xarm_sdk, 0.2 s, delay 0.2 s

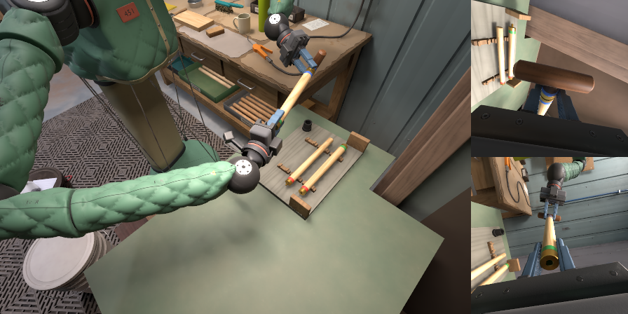R 735 -119 292, 1 100 0, -5 0 100, 25. L 728 130 293, 82 -50 -30, 34 0 94, 28. Camera 909 -563 752, -37 48 -80, 85 51 -9
right.set_servo_cartesian([734.9, -118.7, 291.6, 90.1, 2.9, 179.6])
right.set_gripper_position(196)
left.set_servo_cartesian([728.3, 130.3, 293.0, 107.6, 9.8, 61.7])
left.set_gripper_position(215)

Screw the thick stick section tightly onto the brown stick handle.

right.set_servo_cartesian([735.1, -118.7, 290.9, 89.9, 3.0, 180.2])
right.set_gripper_position(296)
left.set_servo_cartesian([728.6, 130.7, 293.3, 107.4, 10.0, 61.7])
left.set_gripper_position(0)
